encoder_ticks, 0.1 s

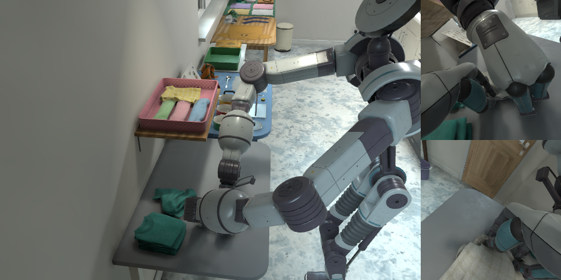R joints 92 3 -123 82 80 -21 1, 552 265 761, 0 -3 -100, 9 100 -3, 0, tips 20 52 152, 26 68 154, 5 63 152. L joints 81 50 -103 79 -47 41 92, 650 241 762, 1 -10 -100, -7 99 -10, 0, tips 21 -50 152, 30 -68 154, 5 -70 154. Torso joints 538. Base. Camera 456 1285 1892, 13 -82 -56, -99 -15 -1
3100,2080,654,2981,2963,1810,2062,0,20,52,152,26,68,154,5,63,152,2971,2617,874,2950,1511,2519,3095,0,21,-50,152,30,-68,154,5,-70,154,538,0,0,2048

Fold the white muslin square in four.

3101,2081,656,2982,2961,1808,2064,0,25,78,140,29,47,145,6,58,149,2973,2617,873,2951,1510,2519,3097,0,25,-77,140,29,-51,146,6,-61,150,537,0,0,2048
